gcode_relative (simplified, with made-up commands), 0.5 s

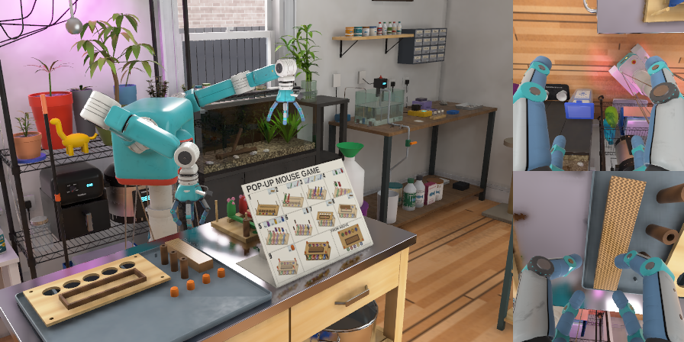R 273 -575 1033, -1 -1 -100, -99 -15 1, 54, tips 0 -34 123, 33 0 123, 0 34 123, -33 0 123. L 542 94 1226, 0 0 -100, 0 -100 0, 126, tips 0 73 123, 73 0 123, 0 -73 123, -73 0 123. Base. Camera 627 -1955 1625, -10 95 -29, 99 10 -2

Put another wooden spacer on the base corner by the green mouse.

T1 G91 G1 X-65.7 Y-60.3 Z-27.9 A0.1 B0.1 C-5.9 S55.0
